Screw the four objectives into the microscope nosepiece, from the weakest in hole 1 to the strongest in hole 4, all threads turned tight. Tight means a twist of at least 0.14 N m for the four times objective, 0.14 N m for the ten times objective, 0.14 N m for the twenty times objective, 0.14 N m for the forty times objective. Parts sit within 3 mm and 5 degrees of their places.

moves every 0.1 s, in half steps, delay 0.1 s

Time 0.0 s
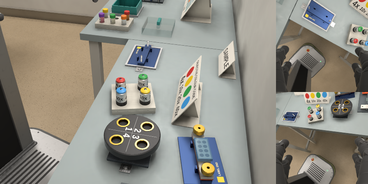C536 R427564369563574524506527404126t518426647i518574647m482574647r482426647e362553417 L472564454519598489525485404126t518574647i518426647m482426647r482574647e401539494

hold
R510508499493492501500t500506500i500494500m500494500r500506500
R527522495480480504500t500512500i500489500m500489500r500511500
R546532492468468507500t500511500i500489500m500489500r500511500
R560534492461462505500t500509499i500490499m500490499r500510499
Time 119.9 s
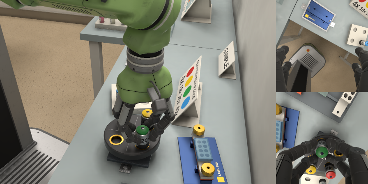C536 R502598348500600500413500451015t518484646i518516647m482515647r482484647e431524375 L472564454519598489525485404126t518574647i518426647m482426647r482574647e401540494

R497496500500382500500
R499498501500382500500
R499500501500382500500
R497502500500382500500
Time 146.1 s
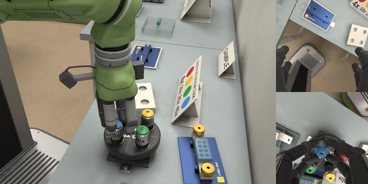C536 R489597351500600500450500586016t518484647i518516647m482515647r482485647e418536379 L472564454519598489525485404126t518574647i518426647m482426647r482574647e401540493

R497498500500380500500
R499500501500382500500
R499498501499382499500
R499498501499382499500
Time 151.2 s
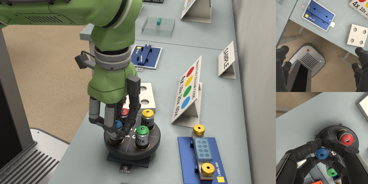C536 R489599351500600500575500566000t519495646i518506646m482506646r482495646e417539379 L472564454519598489525485404126t518574647i518426647m482426647r482574647e401540494

R500498500500612500500
R500498500500612500500
R499498501500610500500
R499498501500610500500
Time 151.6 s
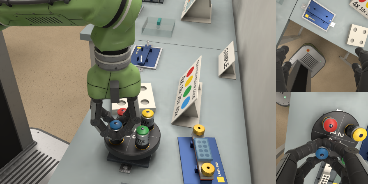C536 R489599351500600500599500488000t519494646i518506646m482506646r482495646e418540379 L472564454519598489525485404126t518574647i518426647m482426647r482574647e401540494

R497498500501612499500
R497498500499604499500
R499498501500564500500
R500498500500522500500
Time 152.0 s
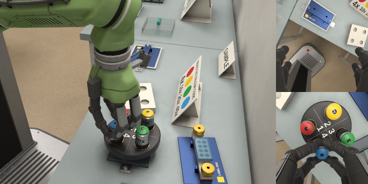C536 R489599351500600500563500423000t519494646i518506646m482506646r482495646e417541379 L472564454519598489525485404126t518574647i518426647m482426647r482574647e401540494

Rt500507497i500489495m500489495r500511495
Rt500506497i500491496m500490495r500510496
Rt500507497i500490496
Rt500503498i500495497m500494497r500505497
R499498501500494500500t499496499i500503499m500503499r500497499
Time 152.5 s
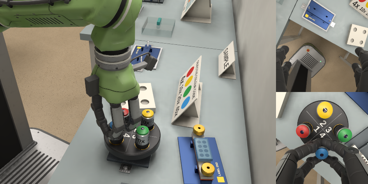C536 R489599351500600500560500420000t519494646i518506646m482506646r482494646e418541379 L472564454519598489525485404126t518574647i518426647m482426647r482574647e401540493

R499494501500476500500t499491500i500509500m500509500r500491500
R499488501500452500500t499491501i500510501m500509501r500490501
R497490500500420500500t500493501i500508501m500509501r500491501
R496496501500394500500t500498500i500503500m500503500r500496500
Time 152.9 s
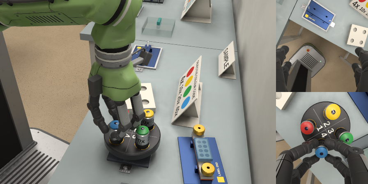C536 R489597351500600500585500447015t518485647i518515646m482515647r482485647e418540379 L472564454519598489525485404126t518574647i518426647m482426647r482574647e401540494

R497500503500384500500r500499500
R499500501500382500500r500501500
R499498499500382500500
R499498499500380500500
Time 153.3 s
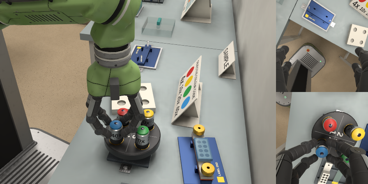C536 R489598351500600500595500531016t518484646i518516646m482516646r482484647e418539379 L472564454519598489525485404126t518574647i518426647m482426647r482574647e401540494

R499498501500380500500
R497500503500382500500
R499498501500382500500
R497498500500382500500
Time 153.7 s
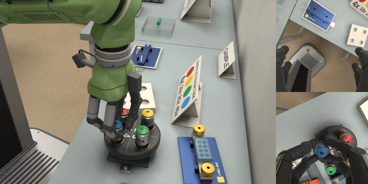C536 R489598351500600500535500594016t518484646i518516646m482516646r482484647e418538379 L472564454519598489525485404126t518574647i518426647m482426647r482574647e401540494

R497498500499382499500
R499500501499382499500
R499498501500382500500
R499498501499380501500
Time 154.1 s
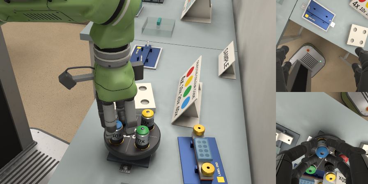C536 R489598351500600501450500586016t518484646i518516646m482516646r482484647e417537379 L472564454519598489525485404126t518574647i518426647m482426647r482574647e401540494

R497498500499380499500
R497500500500382500500
R497498500500382500500
R499496501499382499500
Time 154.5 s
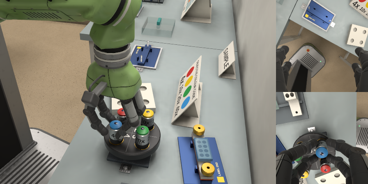C536 R489598351500600500401500515016t518484646i518516646m482516646r482484647e417535379 L472564454519598489525485404126t518574647i518426647m482426647r482574647e401540494

R499498501499382499500
R499500501500380500500
R497500500500380500500
R497498500500382500500
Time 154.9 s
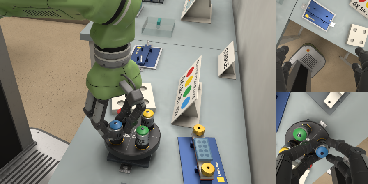C536 R489598351500600500427500432016t518484646i518516646m482516646r482484647e417533379 L472564454519598489525485404126t518574647i518426647m482426647r482574647e401540494

R499498501500382500500
R499500501499382499500
R497504500499382499500
R497506500500390500500e504482499 Le501502499
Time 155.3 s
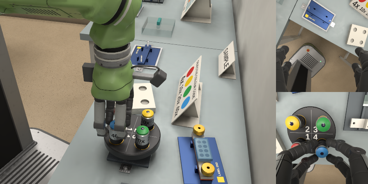C536 R489598351500600500506500400016t518484646i518516646m482516646r482484647e417531379 L472564454519598489525485404126t518574647i518426647m482426647r482574647e401540494

R499504501500430500500
R500500500
hold
hold
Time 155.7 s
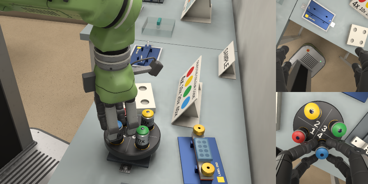C536 R489599351500600500536500407016t518484646i518516646m482516646r482484647e417529379 L472564454519598489525485404126t518574647i518426647m482426647r482574647e401540493

Rt500502500i500498500m500498500r500503500
Rt500504500i500496500m500496500r500505500
Rt500504500m500496500r500505500
Rt500504500i500496500m500496500r500505500
Rt500504500i500496500m500496500r500505500
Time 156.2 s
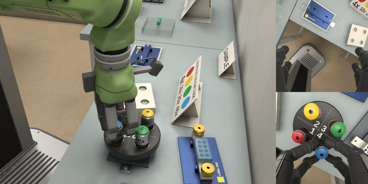C536 R489599351500600500536500407008t518488646i518512646m482512646r482489647e417529379 L472564454519598489525485404126t518574647i518426647m482426647r482574647e401540493

Rt500504500i500496500m500496500r500505500
Rt500505500i500496500m500496500r500500499
Rt500505500i500496500m500500501r500500499
Rt500502499i500497499m500497499r500505498
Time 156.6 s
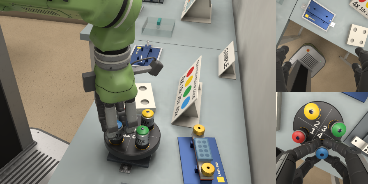C536 R489599351500600500536500407000t518492647i518509647m482509647r482491647e417529379 L472564454519598489525485404126t518574647i518426647m482426647r482574647e401540493

Rt500505497i500492496m500491496r500512496
R497500500500502500500t500507496i500490495m500489495r500514495
R497498500500518500500i500491496
R499498501500542500500r500510496
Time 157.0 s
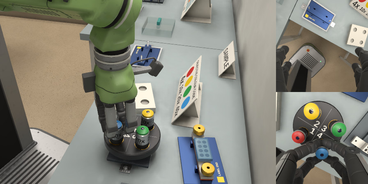C536 R489599351500600500534500406000t519494646i518507646m482507646r482494646e417530379 L472564454519598489525485404126t518574647i518426647m482426647r482574647e401540493

R499498501500572500500t500506498
R497498500500598500500
R497498500500610500500t500506497m500490496r500510496
R497498500500610500500t500507497i500490496m500489496r500512495
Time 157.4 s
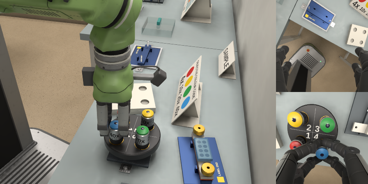C536 R489599351500600500476500403000t519494646i518506646m482507646r482495646e417531379 L472564454519598489525485404126t518574647i518426647m482426647r482574647e401540493

R499498501500612500500t499508496i500489495m500488495r500513494
R497498500500612500500i500488495m500487494
R497498500500612500500r500513494
R497498500500610500500
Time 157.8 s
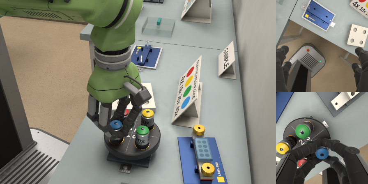C536 R489599351500600500412500453000t519494646i518506646m482507646r482495646e417533379 L472564454519598489525485404126t518574647i518426647m482426647r482574647e401540493

R499498501500612500500
R499498501500612500500
R497498500500612500500
R497498500500612500500
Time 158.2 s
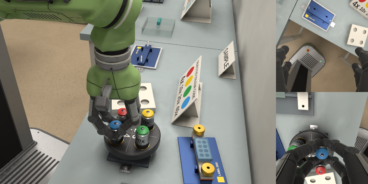C536 R489599351500600500406500534000t519494646i518506646m482507646r482495646e417535379 L472564454519598489525485404126t518574647i518426647m482426647r482574647e401540493

R497498500500612500500
R499498501500610500500
R499498501500610500500
R497498500500612500500
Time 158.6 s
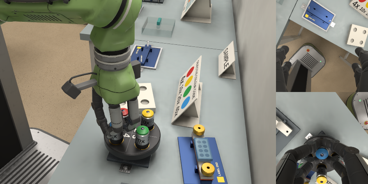C536 R489599351500600500462500593000t519494646i518506646m482507646r482495646e417537379 L472564454519598489525485404126t518574647i518426647m482426647r482574647e401540493

R497498500500614500500
R499498501500612500500
R499498501500612500500
R497498500500612500500
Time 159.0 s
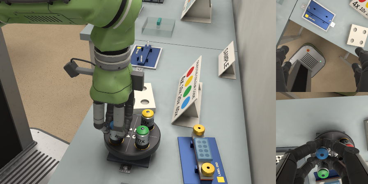C536 R489599351500600500544500590000t519494646i518506646m482507646r482495646e417538379 L472564454519598489525485404126t518574647i518426647m482426647r482574647e401540493

R497498500500610500500
R499498501500610500500
R499498501500612500500
R497498500501612499500
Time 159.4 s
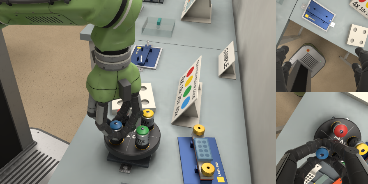C536 R489599351500600500596500528000t519494646i518506646m482507646r482495646e418539379 L472564454519598489525485404126t518574647i518426647m482426647r482574647e401540493

R497498500500612497500
R499498501499612499500
R499498501500612500500
R497498500501604499500
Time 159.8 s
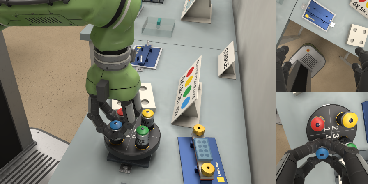C536 R489599351500600500585500447000t519494646i518506646m482507646r482495646e417540379 L472564454519598489525485404126t518574647i518426647m482426647r482574647e401540493

R499498499500566500500
R499498501500524500500
R499498501
hold
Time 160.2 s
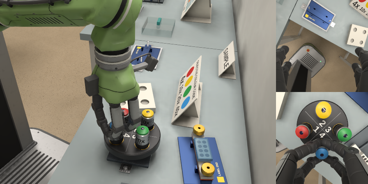C536 R489599351500600500558500418000t519494646i518506646m482507646r482495646e417540379 L472564454519598489525485404126t518574647i518426647m482426647r482574647e401540493

hold
Rt500504497i500494496m500492496r500507496
R497498500500494500500t500496499i500503499m500502499r500497499
R497494500500476500500t500491500i500509500m500508500r500490500
R499490501500452500500t500491502i500510502m500508501r500489501
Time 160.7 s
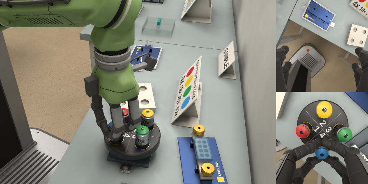C536 R489599351500600500564500423003t519490645i518509645m482509646r482492646e417540379 L472564454519598489525485404126t518574647i518426647m482426647r482574647e401540493

R499490501500422500500t500493501i500509501m500507501r500490501
R497496500500400500500t500498501i500504501r500496501
R497498500500392500500i500501500m500501500
R499498501500390500500t500501500i500499500r500501500
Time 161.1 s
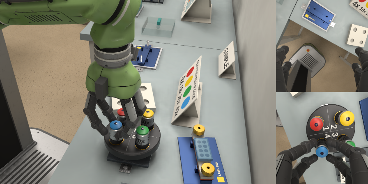C536 R489598351500600500598500481017t519484647i518517647m482516647r482483647e417539379 L472564454519598489525485404126t518574647i518426647m482426647r482574647e401540493

R499500501500390500500
R497500500500390500500
R497498500500390500500
R499498501500390500500
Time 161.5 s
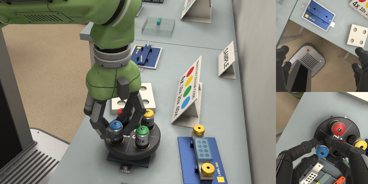C536 R489598351500600500580500559015t519484647i518516646m482516647r482484647e417538379 L472564454519598489525485404126t518574647i518426647m482426647r482574647e401540493

R499500501500390500500
R499498501499388499500
R497498500499388499500
R499498499499388501500
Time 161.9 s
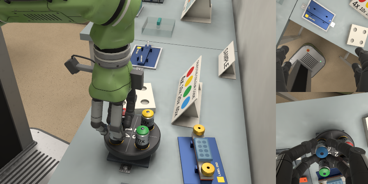C536 R489598351501600500510500599015t519484647i518516646m482516647r482484647e417538379 L472564454519598489525485404126t518574647i518426647m482426647r482574647e401540493

R497498500499390501500
R499498501500390500500
R499500501500388500500
R499498501500390500500
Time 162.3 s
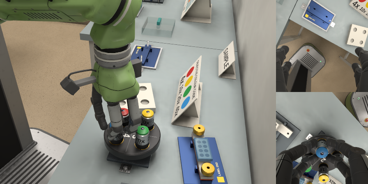C536 R489598351500600500433500574015t519484647i518516646m482516647r482484647e417536379 L472564454519598489525485404126t518574647i518426647m482426647r482574647e401540493

R499498501500390500500
R499498501500390500500
R497498500500390500500
R497498500499388499500
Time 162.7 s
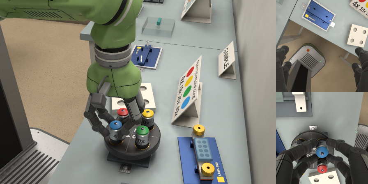C536 R489598351500600500400500501015t519484647i518516646m482516647r482484647e418534379 L472564454519598489525485404126t518574647i518426647m482426647r482574647e401540493

R497498500499390499500
R497500503500390500500
R499498501500390500500
R500498500500390500500
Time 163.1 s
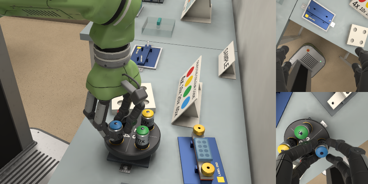C536 R489598351500600500432500426015t519484647i518516646m482516647r482484647e417533379 L472564454519598489525485404126t518574647i518426647m482426647r482574647e401540493

R499498501500390500500
R497500500500390500500
R497504500500390500500
R497508500500396500500
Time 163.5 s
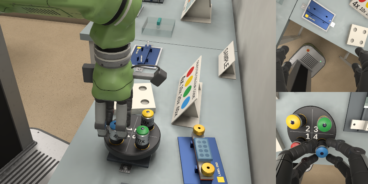C536 R489598351500600500508500400015t519484647i518516646m482516647r482484647e417531379 L472564454519598489525485404126t518574647i518426647m482426647r482574647e401540493

R499504501500436500500
R499500501500478500500
hold
hold
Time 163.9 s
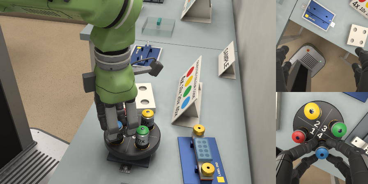C536 R489599351500600500537500407015t519484647i518516646m482516647r482484647e418530379 L472564454519598489525485404126t518574647i518426647m482426647r482574647e401540493

Rt500503500i500497500m500497500r500503500
Rt500505500i500495500m500495500r500506500
Rt500505500m500495500
Rt500505500i500495500m500495500r500506500
Rt500505500i500495500m500495500r500506500
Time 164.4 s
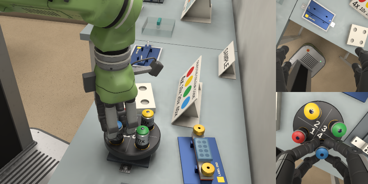C536 R489599351500600500536500407005t519490647i518511647m482511647r482490647e418530379 L472564454519598489525485404126t518574647i518426647m482426647r482574647e401540493

Rt500505500i500495500m500495500r500506500
Rt500504500i500498500m500494500r500501500
Rt500505498i500494498m500493498r500508497
Rt500509496i500488495m500488495r500513494
Rt499511495i500484493m500485492r500517492
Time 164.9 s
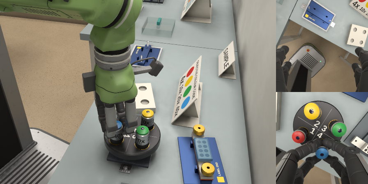C536 R489599351500600500536500407000t519495647i518507647m482506647r482494647e418530379 L472564454519598489525485404126t518574647i518426647m482426647r482574647e401540493

R497498500500502500500t499509496i500487494m500487494r500514494
R497498500500518500500t499507497i500490496m500490495r500511495
R497498500500542500500
R497498500499572499500
R497500500499598499500
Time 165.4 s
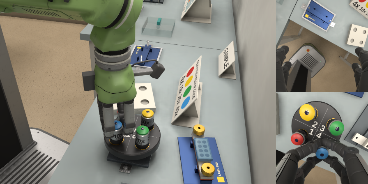C536 R489599351500600500515500401000t519495647i518507647m482506647r482494647e417531379 L472564454519598489525485404126t518574647i518426647m482426647r482574647e401540493

R499498501500608500500i500489495m500489495r500512495
R497498500500610500500t500509496i500488494m500488494r500513494
R497500500500612500500i500486493m500486493r500514493
R497498500500612500500t499510495r500515493
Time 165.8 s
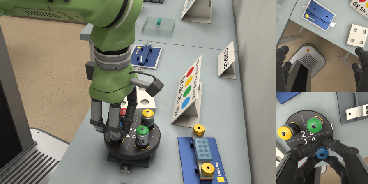C536 R489599351500600500439500421000t519495647i518507647m482506647r482495647e417533379 L472564454519598489525485404126t518574647i518426647m482426647r482574647e401540493

R497498500500612500500t499510495
R499498501501612499500
R499498501499612499500
R497498500500612500500
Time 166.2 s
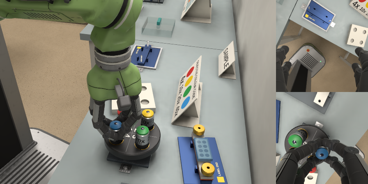C536 R489599351500600500400500493000t519495647i518507646m482506647r482495647e417535380 L472564454519598489525485404126t518574647i518426647m482426647r482574647e401540493

R497498500500610500500
R497498500500612500500
R497498500500612500500
R497498500500610500500
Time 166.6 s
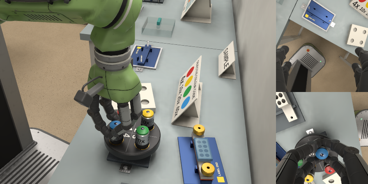C536 R489599351500600500428500569000t519495647i518507646m482506647r482495647e417537379 L472564454519598489525485404126t518574647i518426647m482426647r482574647e401540493

R497498500500610500500
R497498500500612500500
R497498500500612500500
R497498500500612500500
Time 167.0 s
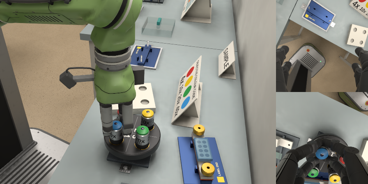C536 R489599351500600500503500600000t519495647i518507646m482506647r482495647e417538379 L472564454519598489525485404126t518574647i518426647m482426647r482574647e401540493

R499498501499610499500
R499498501499612499500
R497498500501612499500
R497498500501612499500
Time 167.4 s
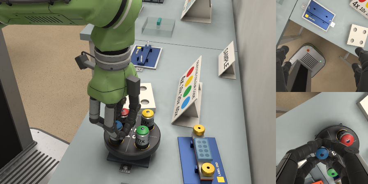C536 R489599351500600499576500565000t519495647i518507646m482507647r482495647e417539379 L472564454519598489525485404126t518574647i518426647m482426647r482574647e401540493

R499498501500612500500
R499498501500610500500
R497498500501612499500
R497498500501612499500
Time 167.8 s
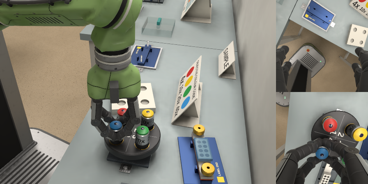C536 R489599351500600500599500487000t519495647i518507646m482507647r482495647e417540379 L472564454519598489525485404126t518574647i518426647m482426647r482574647e401540493

R499498501500612500500
R499498501500604500500
R497498500500564500500
R497498500500524500500
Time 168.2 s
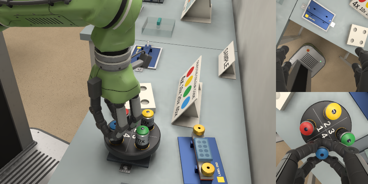C536 R489599351500600500562500422000t519495647i518507646m482507647r482495647e417540379 L472564454519598489525485404126t518574647i518426647m482426647r482574647e401540493

Rt499508496i500488495m500487494r500512494
Rt499507497i500489496m500489495r500511495
Rt499506497i500490496m500490495r500510495
Rt499500498i500497497m500496497r500503497
Rt499489499i500509499m500508499r500490499
Rt500482500i500517500m500517500r500482500
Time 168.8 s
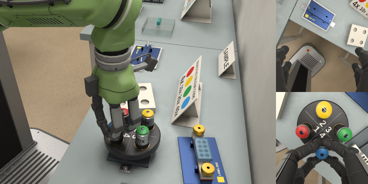C536 R489599351500600500558500419000t519494646i518507646m482507646r482494646e417540379 L472564454519598489525485404126t518574647i518426647m482426647r482574647e401540493

R499496501t500482501i500518501m500518501r500481501
Ri500513501m500512501
Rt500497500i500512501m500505500r500495500
Ri500509501m500501500
